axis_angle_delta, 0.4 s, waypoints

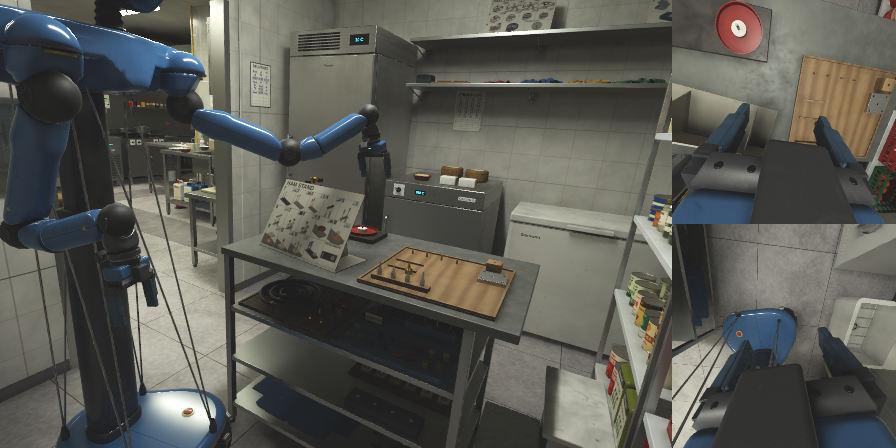R 269 -215 918, 15 0 -99, 8 -100 1, 94. L 639 599 1190, 14 23 -96, 96 -25 9, 94. Base. Camera 966 -853 1383, -30 92 -26, 94 33 5

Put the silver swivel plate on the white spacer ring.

right position: 0.0 0.0 0.0
left position: 0.0 0.0 0.0
base: 6.5 -2.2 1.6
